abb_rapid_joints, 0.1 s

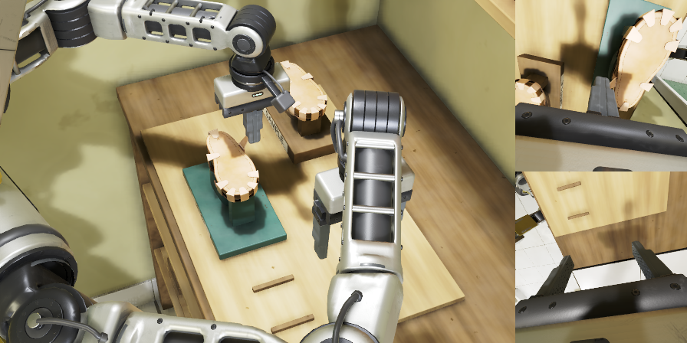R joints 113 59 -95 101 -76 102 -27, 427 -289 245, 0 0 -100, 94 -33 0, 90. L joints 93 10 -88 69 92 -93 -51, 513 20 152, 1 0 -100, -94 34 -1, 0. Torso joints 386. Base. Camera -57 -660 1004, 44 52 -73, 76 -65 0
T_ROB_R: MoveAbsJ [112.5,59.1,-95.1,101.2,-75.8,101.7,-27.4], vmax, fine, tool0;
T_ROB_R: g_MoveTo 89.5;
T_ROB_L: MoveAbsJ [93.0,10.3,-88.1,69.1,91.6,-93.1,-50.7], vmax, fine, tool0;
T_ROB_L: g_MoveTo 0.0;
Set_torso [385.6];
Set_base [0.0,0.0,0.0];

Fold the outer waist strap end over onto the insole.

T_ROB_R: MoveAbsJ [112.4,59.1,-95.1,101.1,-75.8,101.6,-27.5], vmax, fine, tool0;
T_ROB_L: MoveAbsJ [92.9,13.5,-89.3,76.8,92.4,-92.2,-46.3], vmax, fine, tool0;
